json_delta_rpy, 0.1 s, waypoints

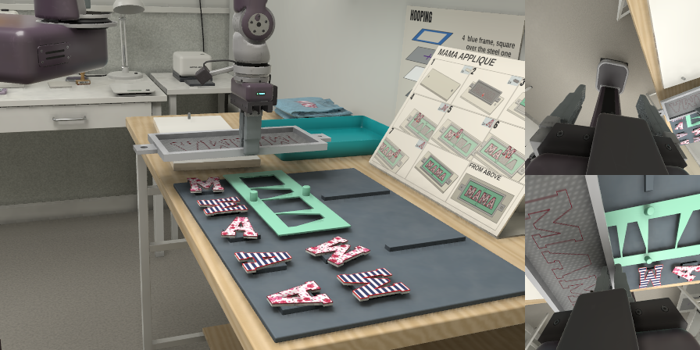R 200 -450 94, -1 0 -100, -78 -63 1, 11. L 348 40 328, 0 0 -100, 0 -100 0, 94. Base. Camera -786 -782 386, 91 28 -32, 31 -95 3

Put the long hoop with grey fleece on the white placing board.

{"right": {"position": {"x": 14.9, "y": 29.0, "z": -0.4}, "rotation": {"roll": 0.2, "pitch": -0.5, "yaw": 13.5}, "grip": 0.00}, "left": {"position": {"x": -0.4, "y": 0.6, "z": 0.1}, "rotation": {"roll": -0.1, "pitch": 0.0, "yaw": 0.0}}, "base": {"forward": -0.1, "left": -0.2, "turn_left": 0.1}}
